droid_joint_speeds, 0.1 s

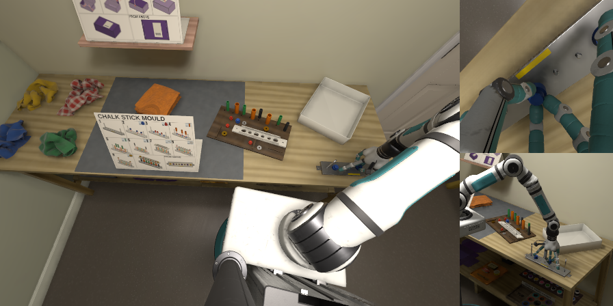R joints 41 51 99 0 30 -45, 464 -356 50, 0 0 -100, 100 7 0, 15, tips 0 -14 147, 100 -32 140, 9 13 147, -10 13 146, -89 -29 145. Torso joints 770. Base. Head 12 64. Camera 3 197 895, 43 9 -90, 21 -98 0

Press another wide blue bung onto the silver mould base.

[0.00, 0.06, -0.02, 0.00, -0.05, 0.00, 1.00, 0.000, 0.000, 0.000, 0.000, 0.000, 0.000, 0.000, 0.000, 0.000, 0.000, 0.000, 0.000, 0.000, 0.000, 0.000, 0.000, 0.000, 0.000, 0.00, 0.00, 0.00]
